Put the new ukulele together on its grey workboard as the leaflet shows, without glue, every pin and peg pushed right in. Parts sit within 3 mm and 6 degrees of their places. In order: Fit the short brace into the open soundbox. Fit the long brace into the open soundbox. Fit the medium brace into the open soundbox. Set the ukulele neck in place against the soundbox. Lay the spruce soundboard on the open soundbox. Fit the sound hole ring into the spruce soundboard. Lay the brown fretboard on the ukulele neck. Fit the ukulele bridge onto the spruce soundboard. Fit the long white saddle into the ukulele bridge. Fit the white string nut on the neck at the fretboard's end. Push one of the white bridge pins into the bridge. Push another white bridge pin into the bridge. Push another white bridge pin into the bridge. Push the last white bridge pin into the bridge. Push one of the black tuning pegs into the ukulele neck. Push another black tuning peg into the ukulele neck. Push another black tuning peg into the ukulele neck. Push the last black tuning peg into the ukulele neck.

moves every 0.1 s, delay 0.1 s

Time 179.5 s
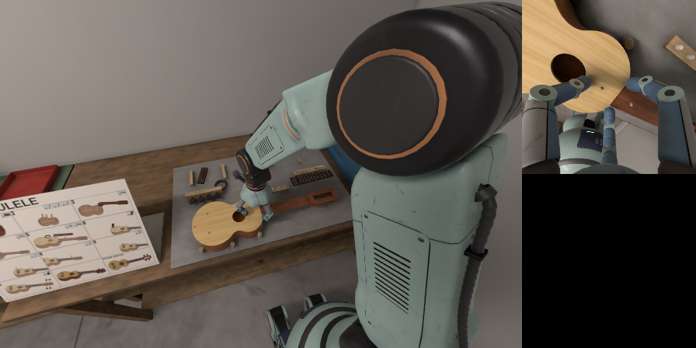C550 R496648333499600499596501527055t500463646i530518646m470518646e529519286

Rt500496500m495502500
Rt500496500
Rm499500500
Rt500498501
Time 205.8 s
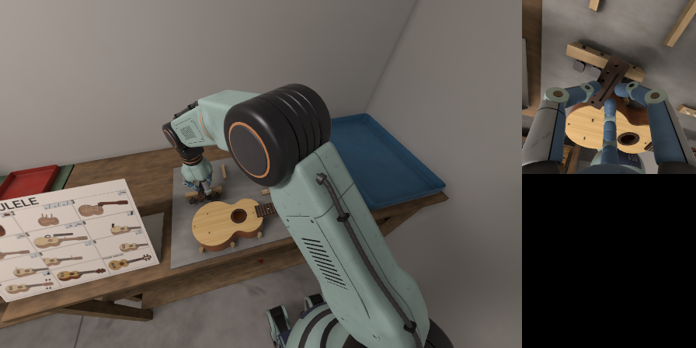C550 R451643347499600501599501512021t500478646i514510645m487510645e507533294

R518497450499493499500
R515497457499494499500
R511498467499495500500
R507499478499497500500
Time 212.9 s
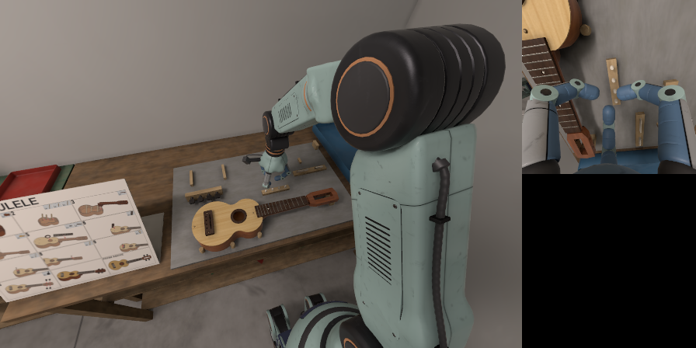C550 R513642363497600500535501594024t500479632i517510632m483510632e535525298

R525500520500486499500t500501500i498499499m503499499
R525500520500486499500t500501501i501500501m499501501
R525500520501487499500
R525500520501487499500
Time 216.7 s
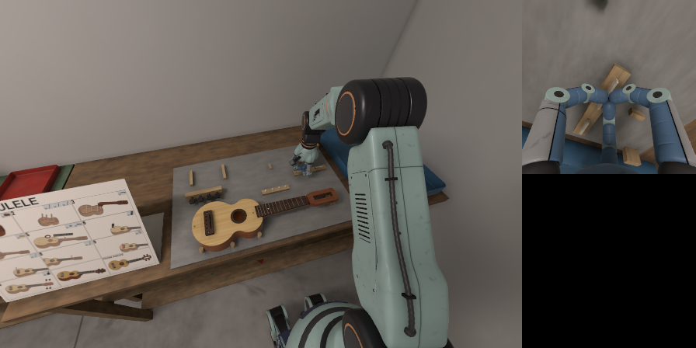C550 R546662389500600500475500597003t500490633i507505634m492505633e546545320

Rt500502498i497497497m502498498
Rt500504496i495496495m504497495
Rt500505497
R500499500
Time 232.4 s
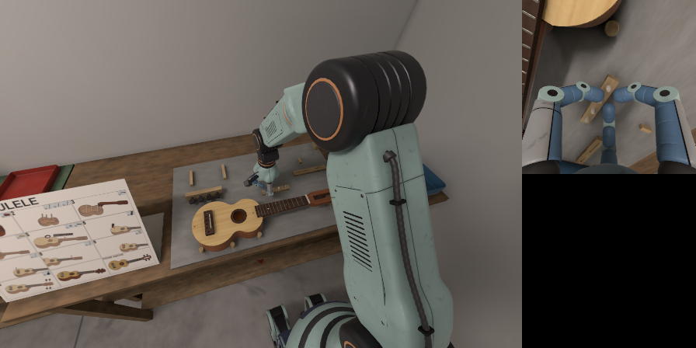C550 R505657362500600500475500597015t500484632i513508632m487508632e528532305

hold
R501505500t500501500
R501510500
R500511500
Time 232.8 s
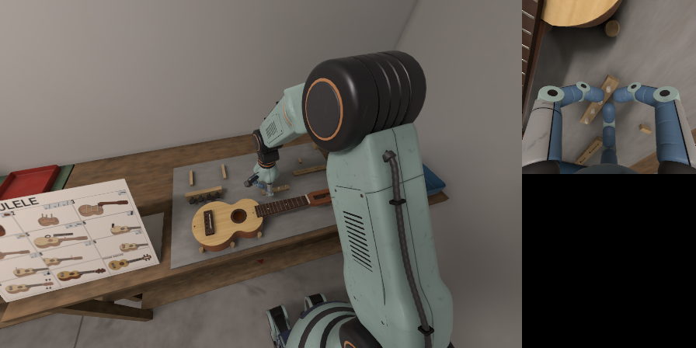C550 R506659362500600500474500597014t500485632i513508632m487508632e528533306

R500508500
R500505500
hold
hold
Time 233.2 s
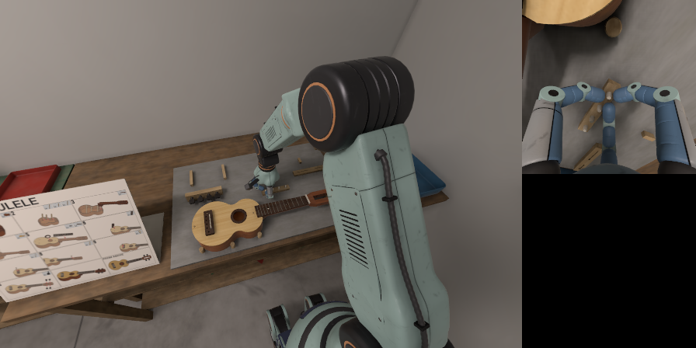C550 R506662362500600500474500597014t500485632i513508632m487508632e528534307

hold
Rt500504500i496497500m504498500
hold
Rt500504500m504498500
Rt500504500i496498500m504497500
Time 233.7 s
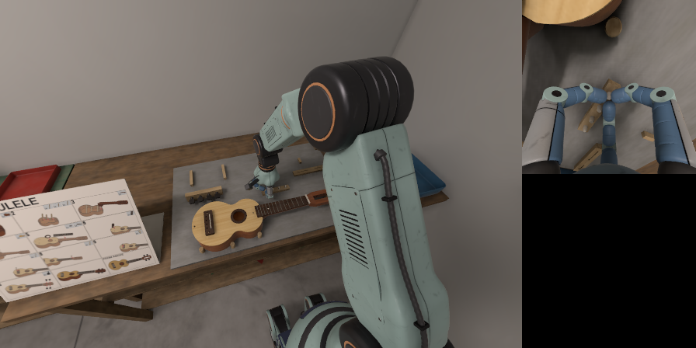C550 R506662362500600500474500597007t500489632i510506632m490506633e528534307

Rt500504500i496498500m504497500
Rt500504500i496498500m504497500
Rt500501499i499499498m502499498
Rt500503497i496497496m505497495
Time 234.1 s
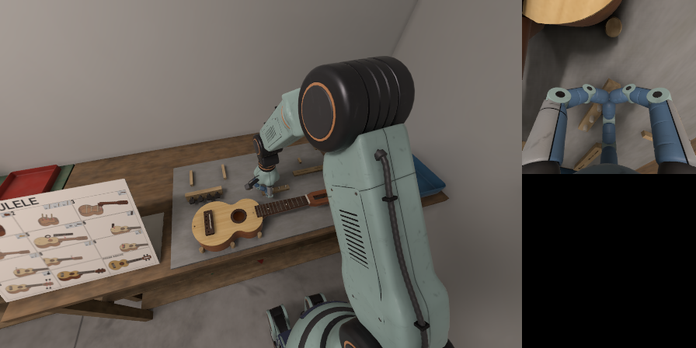C550 R506661362500600500474500597002t500491633i508505634m492505634e528534307

R500499500
R500494500
R500487499
R499480499
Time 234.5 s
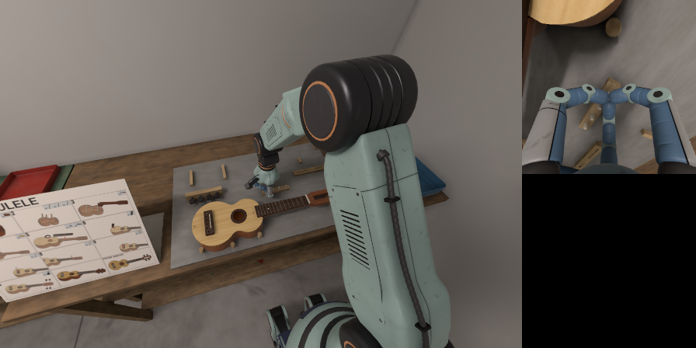C550 R506659362500600500474500597002t500491633i508504633m492505633e528532305

R492475494
R479471486
R467476478499501500500
R456486471
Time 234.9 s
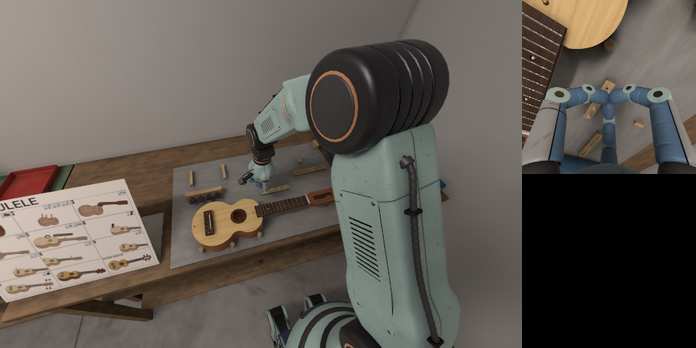C550 R497647356500600500475500597002t500491633i508504633m492505633e527526298

R451494469
R451496468
R451496467
R451496468
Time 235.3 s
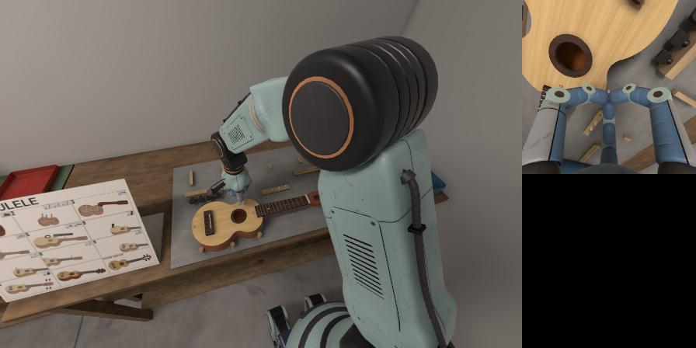C550 R475645342501600500475500597002t500491633i508504633m492505633e519525292

R452496469500501501500
R458496472
R467497478
R478499485
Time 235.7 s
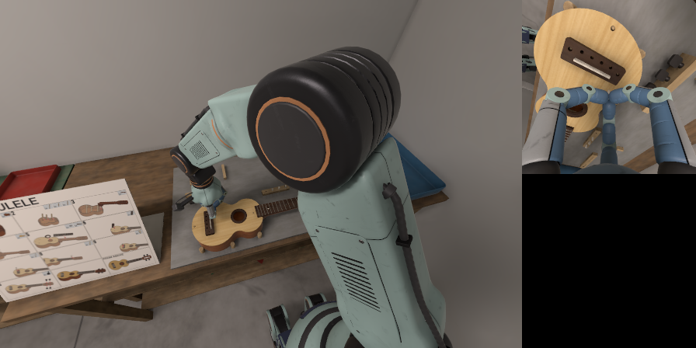C550 R457643330501600501476499597002t500491633i508504633m492505633e512526287

R487499492
R495499497
hold
hold
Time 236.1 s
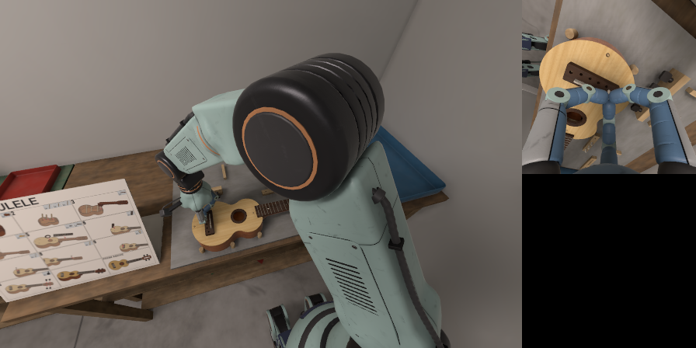C550 R454643328500600500476500597002t500491633i508504633m492505633e510527287

Ri495498496m504497497
R500502499
R500504497
R500505496
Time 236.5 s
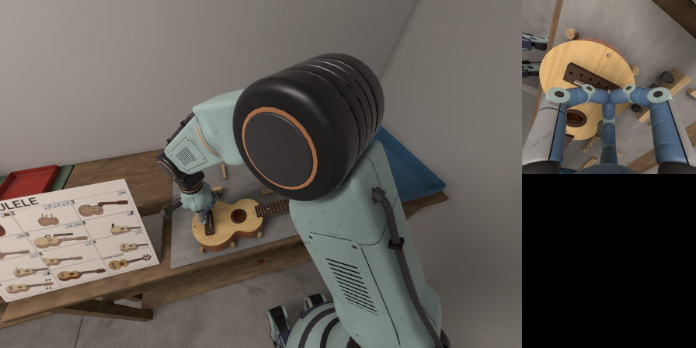C550 R454644327500600500476500597002t500491633i508504633m492504633e510527287

R501504498
R501502501
R501502502
R501502501
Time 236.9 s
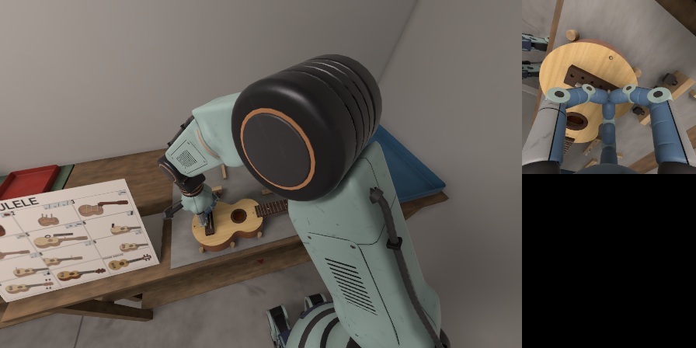C550 R454645327500600500476500597002t500491633i508504633m492504633e510527287

R500503500
R500503500
R500504500
R500504500
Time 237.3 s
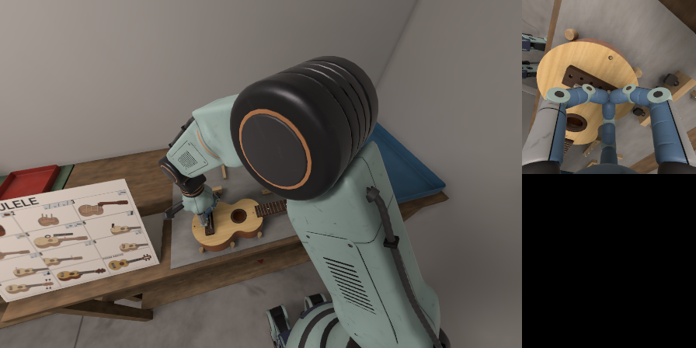C550 R454646327500600500476500597002t500491633i508504632m492504633e509528287

R500504500
R500503500
hold
hold
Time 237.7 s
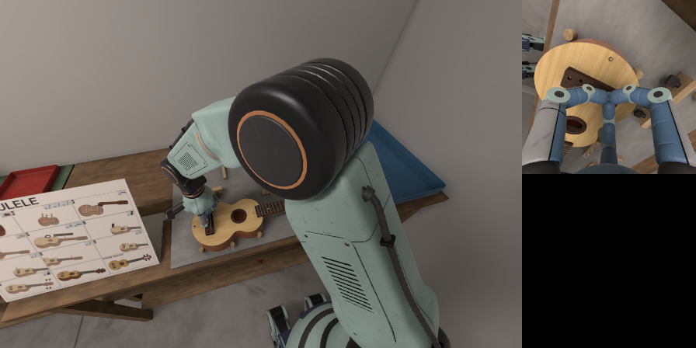C550 R454648327500600500476500597002t500491632i508505632m492504633e509528288

Rt500502499i498499499m502499499
Rt500500501i499500500m501500500
Rt500498500i502501500m498501500
R500501500t500495500i504502500m496502500
Rt500495500i504503500m495503500
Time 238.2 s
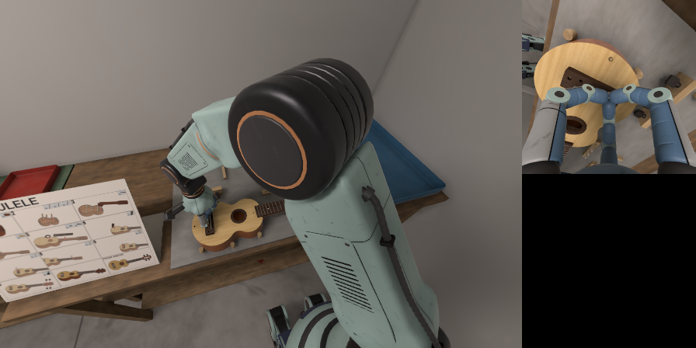C550 R454648327500600500476500597004t500490633i509505632m492505632e509528288

Ri503502500
Rm496502501
hold
Rm497501502
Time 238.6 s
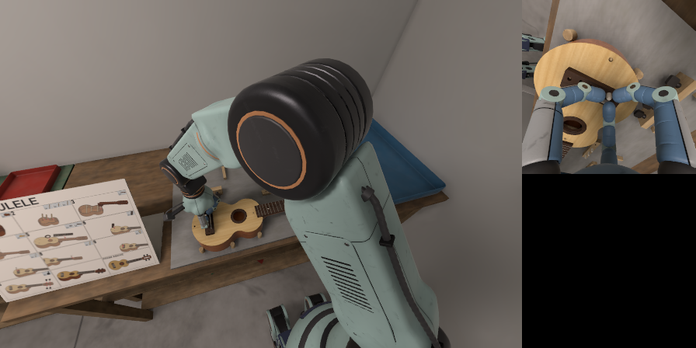C550 R454648327500600500476500597012t500486633i512507632m488507632e509528288

hold
R500497500
R500491500
R503483501
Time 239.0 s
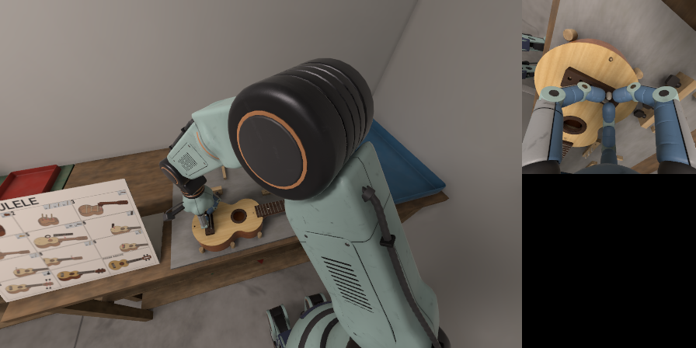C550 R454647327500600500476500597014t500486633i512507632m486508633e510528287

R507476504m501500499
R519478512
R536490523
R547498530
